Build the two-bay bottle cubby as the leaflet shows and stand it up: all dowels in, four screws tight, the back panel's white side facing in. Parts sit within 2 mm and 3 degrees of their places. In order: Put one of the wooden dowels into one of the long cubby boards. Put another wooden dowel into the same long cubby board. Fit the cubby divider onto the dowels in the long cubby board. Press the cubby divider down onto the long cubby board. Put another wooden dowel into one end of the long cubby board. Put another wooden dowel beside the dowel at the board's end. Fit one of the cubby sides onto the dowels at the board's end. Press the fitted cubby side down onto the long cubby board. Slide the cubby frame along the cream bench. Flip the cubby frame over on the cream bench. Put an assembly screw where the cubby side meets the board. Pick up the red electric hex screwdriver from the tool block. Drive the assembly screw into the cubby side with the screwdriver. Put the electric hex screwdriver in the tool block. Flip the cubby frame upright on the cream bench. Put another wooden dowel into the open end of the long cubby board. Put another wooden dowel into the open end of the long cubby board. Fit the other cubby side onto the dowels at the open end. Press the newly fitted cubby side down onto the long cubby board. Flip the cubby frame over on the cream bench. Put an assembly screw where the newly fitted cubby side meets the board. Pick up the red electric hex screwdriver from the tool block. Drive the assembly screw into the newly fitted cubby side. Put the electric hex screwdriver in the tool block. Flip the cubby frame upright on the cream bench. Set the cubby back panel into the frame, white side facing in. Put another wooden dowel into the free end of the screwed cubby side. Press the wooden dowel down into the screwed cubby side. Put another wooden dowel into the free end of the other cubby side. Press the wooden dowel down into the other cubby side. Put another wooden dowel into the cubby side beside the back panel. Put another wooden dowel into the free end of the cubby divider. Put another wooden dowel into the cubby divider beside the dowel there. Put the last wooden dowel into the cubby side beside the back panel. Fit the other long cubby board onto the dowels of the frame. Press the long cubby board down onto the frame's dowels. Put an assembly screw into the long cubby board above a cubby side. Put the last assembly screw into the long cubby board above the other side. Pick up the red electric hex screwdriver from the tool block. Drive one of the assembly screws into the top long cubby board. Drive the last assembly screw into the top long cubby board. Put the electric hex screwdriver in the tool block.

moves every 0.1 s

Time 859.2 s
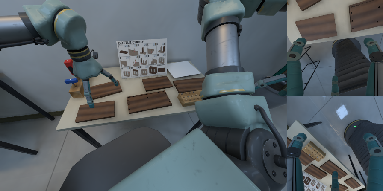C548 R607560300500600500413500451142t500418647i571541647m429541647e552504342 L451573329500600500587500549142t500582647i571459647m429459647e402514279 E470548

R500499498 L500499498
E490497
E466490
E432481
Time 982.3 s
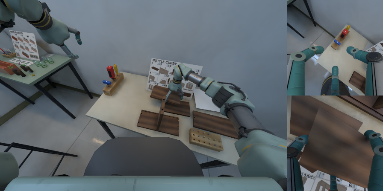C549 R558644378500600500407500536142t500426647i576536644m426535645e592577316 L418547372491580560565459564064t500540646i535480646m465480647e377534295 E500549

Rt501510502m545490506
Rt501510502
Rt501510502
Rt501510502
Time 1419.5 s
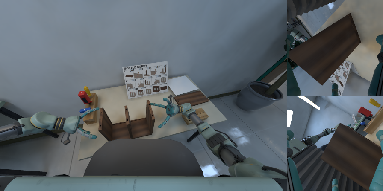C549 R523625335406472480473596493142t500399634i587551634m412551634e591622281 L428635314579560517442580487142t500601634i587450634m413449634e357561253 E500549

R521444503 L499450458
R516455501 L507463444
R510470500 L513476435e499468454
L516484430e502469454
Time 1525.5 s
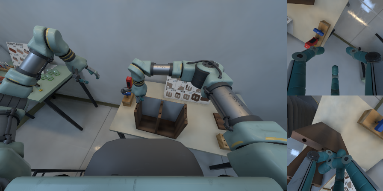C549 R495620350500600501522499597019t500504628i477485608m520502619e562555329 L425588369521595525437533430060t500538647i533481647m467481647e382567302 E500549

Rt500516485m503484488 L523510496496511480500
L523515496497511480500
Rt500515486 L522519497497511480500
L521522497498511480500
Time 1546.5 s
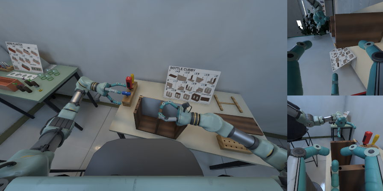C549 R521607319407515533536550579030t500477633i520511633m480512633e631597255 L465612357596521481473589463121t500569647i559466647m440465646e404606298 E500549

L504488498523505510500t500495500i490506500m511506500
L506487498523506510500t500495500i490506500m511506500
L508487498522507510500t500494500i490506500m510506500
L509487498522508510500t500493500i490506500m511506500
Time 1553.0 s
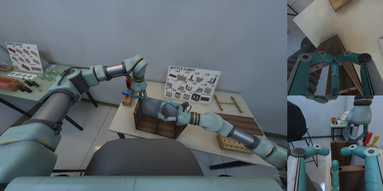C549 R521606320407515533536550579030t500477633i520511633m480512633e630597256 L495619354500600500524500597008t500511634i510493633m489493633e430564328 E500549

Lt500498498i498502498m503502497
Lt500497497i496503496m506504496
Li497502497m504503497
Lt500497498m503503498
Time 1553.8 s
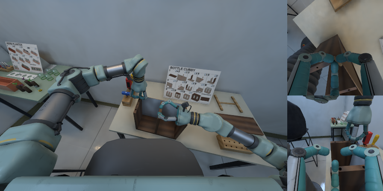C549 R521606320407515533536550579030t500477633i520511633m480512633e630597256 L495619354500600500524500597007t500511632i510494632m491493632e430564328 E500549

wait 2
L499497498
L498495498
L497492498i498503497m501504498
L496490498
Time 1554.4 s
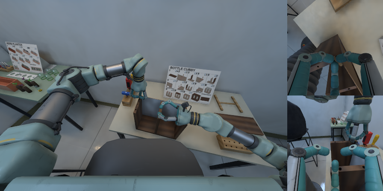C549 R521606319407515533536550579030t500477633i520511633m480512633e630597256 L495618354500600500524500597007t500511632i510494632m491494632e430563328 E500549

L494487498
L492485498
L489481498
L488479498
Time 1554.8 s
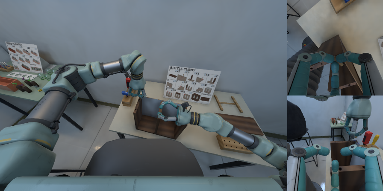C549 R521606319407515533536550579030t500477633i520511633m480512633e630597256 L492613354500600500524500597007t500511632i510494631m490494632e428560328 E500549

L490483498
L494490499
hold
L499498499
hold
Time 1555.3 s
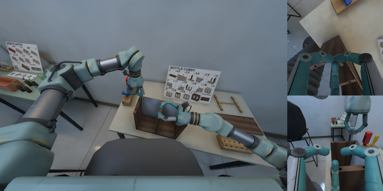C549 R521606320407515533536550579030t500477633i520511633m480512633e630597256 L491610354500600500524500597007t500511632i510494631m490494632e426557327 E500549

hold
L498490498499493497500t500494496i494505496m506506495
L498481497498486493500t500491494i490507492m511508491
L498474497496479490500t500489492i487509489m513510488
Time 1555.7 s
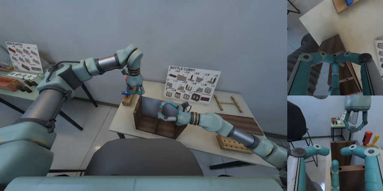C549 R521606319407515533536550579030t500477633i520511633m480512633e630597256 L491607354504600499516501599005t500511632i509495631m491495632e425557327 E500549

L498474496495477489500t500489492i488508490m513509489
L497476495494476489500
L497478494493476489500
L497480493492475489500
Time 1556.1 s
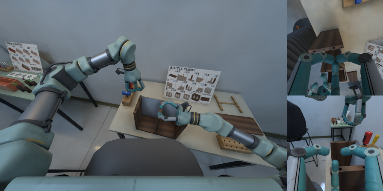C549 R521606319407515533536550579030t500477633i520511633m480512633e630597256 L491600352516599495490507599004t500511632i508495631m491496632e420559326 E500549

L498481493491474489500
L498483493490474489500e491520494
L498485492490474489500
L497487492489475489500
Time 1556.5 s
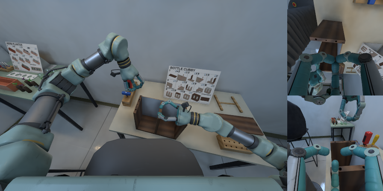C549 R521606320407515533536549579030t500477633i520511633m480512633e630597256 L491595350530595491465520591004t500511632i508495631m491496632e417564324 E500549

L498489492489476490500i490509491
L498490492487477490500
L498491491486476490500
L498491491484476490500
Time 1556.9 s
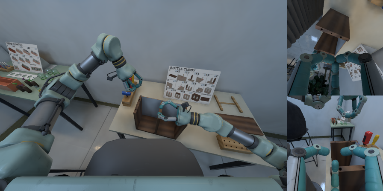C549 R521606320407515533536550579030t500477633i520511633m480512633e630597256 L491592348543590488446536576004t500511632i508495631m491496632e414571322 E500549

L497492490484476490500
L498493490483477490500
L498495490483479491500
L498496491482479491500
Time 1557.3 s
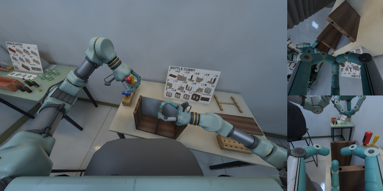C549 R521606320407515533536550579030t500477633i520511633m480512633e630597256 L491590345555582484434554552004t500511632i508495631m491496632e412579319 E500549

L498496490480479491500
R499499499 L498497490479479491500
L498498490479480491500
L498499491479481492500
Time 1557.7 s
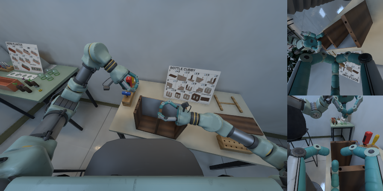C549 R521606320407515533536550579030t500477633i520511633m480512633e630597256 L491589342566572481431569523004t500511632i508495631m491496632e412588315 E500549

L498500491479482492500
L499500490477482492500i490510491e509531486
L499501490476482492500
L499502490475483493500
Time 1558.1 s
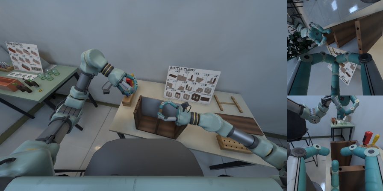C549 R521606320407515533536550579030t500477633i520511633m480512633e630597256 L491589340576561478436576491004t500511632i508495631m491496632e414597310 E500549

L498503490476485493500
L498504490476486493500
L498505490475486493500
L499506491474487493500
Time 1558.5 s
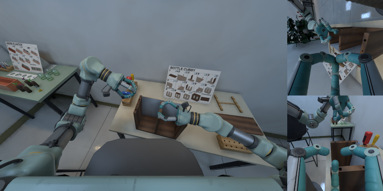C549 R521606320407515533536550579030t500477633i520511633m480512633e630597256 L491590337584549476445574461004t500511632i508495631m491496632e417606305 E500549

L499507491473487493500
L499508491473489493500
L499509491474490494500e517526480
L499510491474491494500
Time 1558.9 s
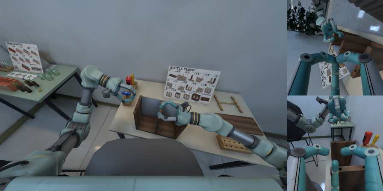C549 R521606320407515533536550579030t500477633i520511633m480512633e630597256 L491593335590536474456562435004t500511632i508495631m491496632e421615299 E500549

L499511492474492494500
L499513492473492494500
L499515492472493494500
L499517492471494494500
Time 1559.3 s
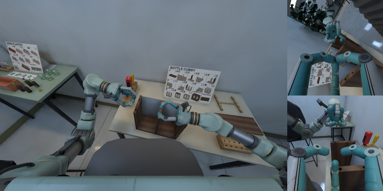C549 R521606320407515533536550579030t500477633i520511633m480512633e630597256 L491597332594523474466542416004t500511632i508495631m491496632e426622292 E500549

L499518493472495494500
L499520494472496494500i491510491
L499522495474497494500
L499524495475498494500
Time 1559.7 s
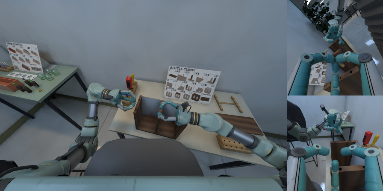C549 R521606320407515533536550579030t500477633i520511633m480512633e630597256 L491603331596508473472517405004t500511632i508495631m491496632e430628285 E500549

L499524496477499495500
L499518497484499497500
hold
hold
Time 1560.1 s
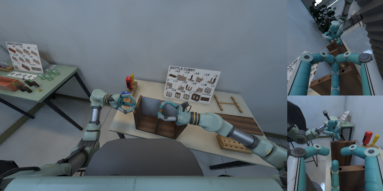C549 R521606320407515533536550579030t500477633i520511633m480512633e630597256 L491608330596501473473501404004t500511632i508495631m491496632e432631280 E500549

L500500499499500500500
hold
hold
L499499499
Le491498501
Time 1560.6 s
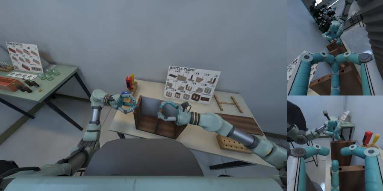C549 R521606320407515533536550579030t500477633i520511633m480512633e630597256 L491609330596500473473500404004t500511632i508495631m491496632e433631280 E500549

Le479495500
Le467492501
Le461489502
Le458486503
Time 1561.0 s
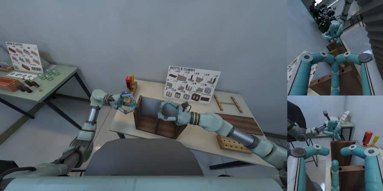C549 R521606320407515533536550579030t500477633i520511633m480512633e630597256 L491609330596501473473500404004t500511632i508495631m491496632e425629280 E500549

Le458483504
L499498499e458479506
Le459477507
Le460474509
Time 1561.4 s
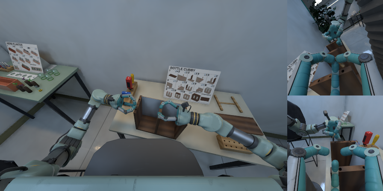C549 R521606320407515533536549579030t500477633i520511633m480512633e630597256 L491609330596501473473500404004t500511632i508495631m491496632e412624281 E500549

Le462472511
Lt500488491i492511491m512509488e464470512
Le467468514
Le472468514
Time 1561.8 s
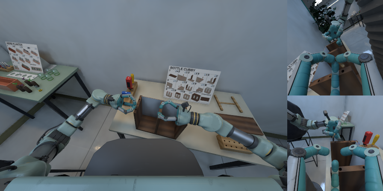C549 R521606320407515533536550579030t500477633i520511633m480512633e630597256 L491608330596500473473500404004t500511632i509496631m491496632e400615285 E500549

hold
Le490486506
hold
hold
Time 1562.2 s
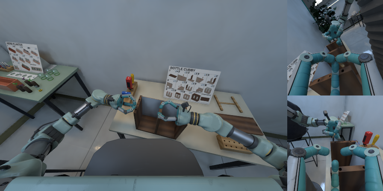C549 R521607320407515533536549579030t500477633i520511633m480512633e630598256 L491609330596500473473500404004t500511632i509496631m491496632e395609287 E500549

hold
hold
L499498499502494499500
L499497499505487498500
L499496498507482497500
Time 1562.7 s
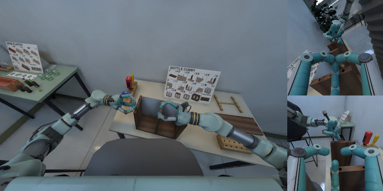C549 R521607320407515533536550579030t500477633i520511633m480512633e630598256 L491608331597500478478502403004t500511632i509496631m491496632e394609285 E500549

L499496498508480496500
L498495498508480496500
L499496499508479496500
L499496499508479496500
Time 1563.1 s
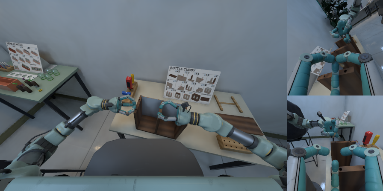C549 R521606320407515533536549579030t500477633i520511633m480512633e630598256 L491607331600497499499511401004t500511632i509496631m491496632e390613275 E500549

L499497499508479496500e495511469
L499498498509479496500e494508472
L499498498509479497500
L500499497508480497500e496506475
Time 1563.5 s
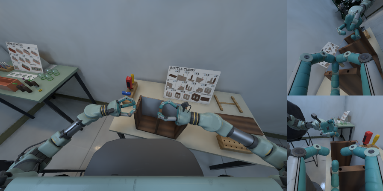C549 R521606320407515533536550579030t500477633i520511633m480512633e630598256 L490607332597492521522520404004t500511632i509496631m491496632e388616265 E500549

L500499498508480496500e500508475
L500500498508480496500
L500501498508479496500e510516473
L500502498508479497500
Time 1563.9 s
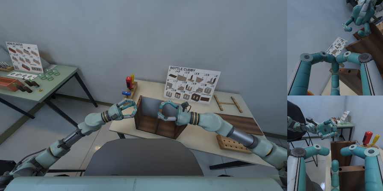C549 R521607320407515533536549579030t500477633i520511633m480512633e630598256 L490607332590486541543526414004t500511632i509496631m491496632e389619257 E500549

L500502498508479497500
L501503497509479497500e532528463
L501504497509479496500m511510488
L501504497509479496500
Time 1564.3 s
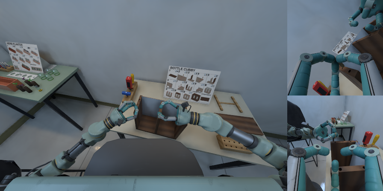C549 R521606320407515533536549579030t500477633i520511633m480512633e630598256 L490608332578478558562532428004t500511632i509496631m491496632e397627246 E500549

L501505498508479496500
L501505498508479497500
L500506498507480497500
L500504498505485498500
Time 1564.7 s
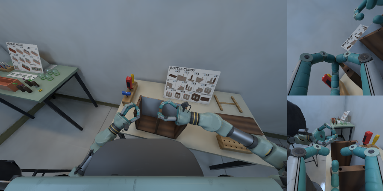C549 R521607320407515533536550579030t500477633i520511633m480512633e630598257 L490609332563470572577535447004t500511632i509496631m491496632e417637231 E500549

hold
hold
hold
hold
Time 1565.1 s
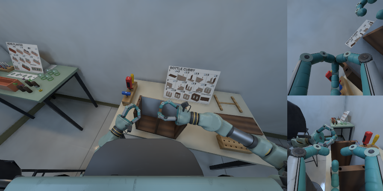C549 R521607320407515533536550579030t500477633i520511633m480512633e630598257 L490610333557468576581535454004t500511632i509496631m491496632e426639225 E500549

hold
L499502498
L499505498
L499505498
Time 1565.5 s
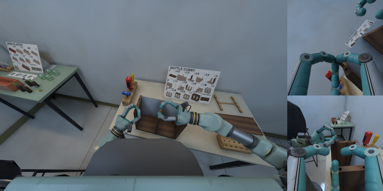C549 R521607320407515533536550579030t500477633i520511633m480512633e630598257 L490611332557468575581535454004t500511632i509496631m491496632e426639225 E500549

hold
hold
hold
L499500499
L499501499
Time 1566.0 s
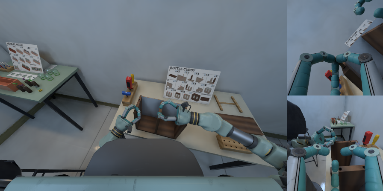C549 R521607320407515533536550579030t500477633i520511633m480512633e630598257 L490612332557468576581535454004t500511632i509496631m491496632e427639224 E500549

L499502500
L499502500
L499502499t500487491i492510492m510511489
L499502499
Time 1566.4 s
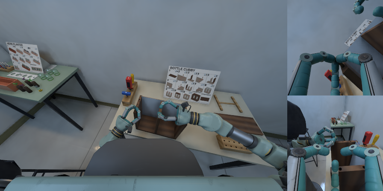C549 R521607320407515533536550579030t500477633i520511633m480512633e630598257 L490613332557468576581535454004t500511632i509496631m491496632e428639224 E500549

L499502499
L499502499
L499503499t500487490i491510491m511511488
L499504499t500485488i489511489m513512485
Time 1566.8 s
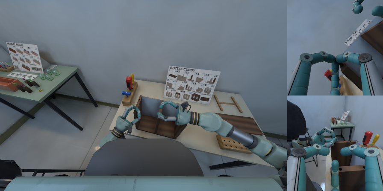C549 R521606320407515533536549579030t500477633i520511633m480512633e630598257 L490613332557467575581535454004t500511632i509496631m491496632e429639224 E500549

L499504500t500484487i487512487m515513483
L499504500500500500500t500483486i486512486m516514482
Lt500484487
Lt500485488
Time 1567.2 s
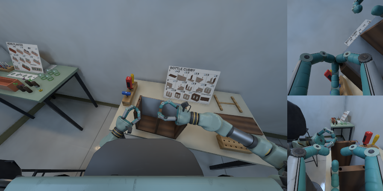C549 R521607320407515533536549579030t500477633i520511633m480512633e630598257 L490614333557467575581535454004t500511632i509496631m492496632e430639223 E500549

hold
hold
L500504499
L500505499
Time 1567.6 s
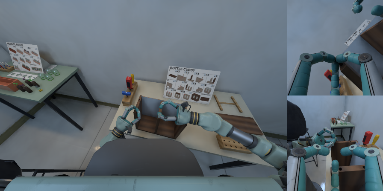C549 R521607320407515533536549579030t500477633i520511633m480512633e630598257 L490614333557467575582535454004t500511632i509496631m492496632e430639223 E500549

L500506499
hold
hold
hold
L499502500
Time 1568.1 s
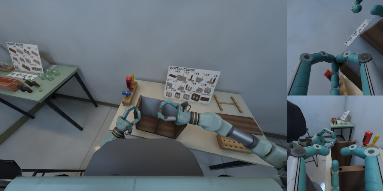C549 R521606320407515533536549579030t500477633i520511633m480512633e630598257 L490614333557467575582535454004t500511632i509496631m492496632e431639223 E500549

L499500500t500488491i489509490m513510487
Lt500496497i496504497m504504496
Lt500501500i501500500m499500500
Lt500502500i502499500m498499500
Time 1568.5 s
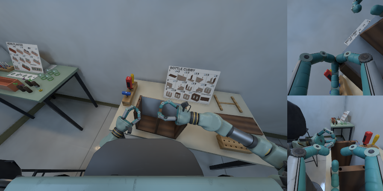C549 R521607320407515533536550579030t500477633i520511633m480512633e630598257 L490614333557467575581535454006t500512632i509496632m491495632e430639223 E500549

L500499500t500503500i503498500m497499500
Lt500504500i504497500m496498500
Lt500507500i505497500m493496500
Li504497501
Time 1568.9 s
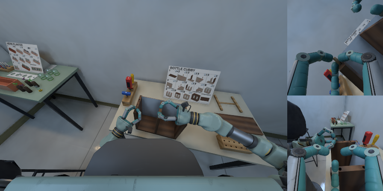C549 R521607320407515533536550579030t500477633i520511633m480512633e630598257 L490615333557467575581535454017t500518632i514493631m486492632e430639223 E500549

Lt500503501i503498501m496498501
hold
Lt500499500
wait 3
R498496498499499494500t500502499i499499499m501499499 L494498493
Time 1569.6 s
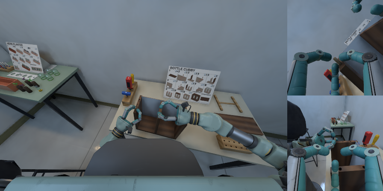C549 R521607320407515533536550579030t500477633i520511633m480512633e630598257 L490614332557467575581535454021t500519632i516491632m484491633e430639223 E500549

R497493498497499488500t500503498i497498498m503498498 L490495487
R495490500496499483500t500501500i499499500m501500500 L488487484
R492490502495500480500t500502499i498499499m502499499 L489476486t500504500i504497500m497498500
R488491504495500479500t500501500 L488465490500503500500t500513501i511493500m489494500
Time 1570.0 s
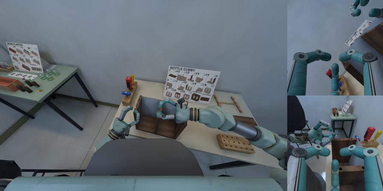C549 R519605320410532530543546578025t500479632i518510632m482511632e631592264 L487610329557468575581535454025t500521632i517490632m482490633e426638220 E500549

R485492506495500478500i498499499 L486458494501507502500t500516505i516490508m484491507
R483494507494500478500t500501501i499500501m501499501 L481466500501513504500t500514506i514492507
R481494507494500478500t500501500i499499500m501499500 L477478506501518506500m492495505e430473543
R479495507494500478500t500501500i500500501m501500501 L475490509501522507500e441472541
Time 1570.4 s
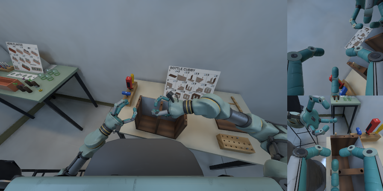C549 R514604322420554527553540575023t500481632i516509632m483510632e625591279 L482601329568470567573539443058t500537638i532481639m468482639e404632231 E500549

R478495506495499478500t500501500i498499500m501499500 L474495511501524507500
R476496506494499478500t500499501i501500501m499501501 L474497511501525508500
R476497507494499478500t500501500i498499499m502499499 L473498512501525507500
R475498507494499477500t500500501i501500501m500500501 L473499512501525508500
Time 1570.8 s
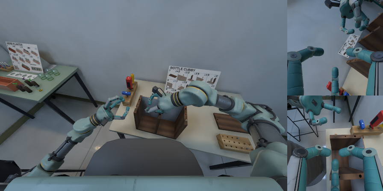C549 R508604325435572522560532573021t500481632i516509632m484509632e613585298 L475601332586475545552544427059t500537639i533481639m467481639e390623243 E500549

R475498507494499477500 L474500513501525508500t500503503i503498504m497498504
R475499507494498477500i501501501 L474501514501524508500t500512507i510494507m490494507
R475500507494498478500 L475502515501524508500t500520507i516491506m483490506
R476501507494498478500 L476505516501525508500t500525505i521488504m479488504
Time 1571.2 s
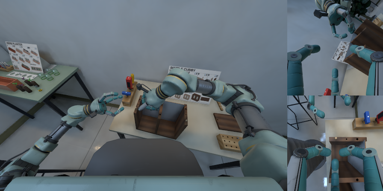C549 R500604327454587516565521573022t500481633i516510633m484510633e597574315 L467602336596483521527549417088t500552646i545474646m455474646e383614256 E500549

R477501506494499479500 L477506517501525508500t500525501i523487501m477487501
R478502506494499479500 L477508519501525508500t500523501i523487500m478487500
R480503506494499479500 L477510520501525508500t500515500
R481504505494498479500 L478511520501525508500t500508500
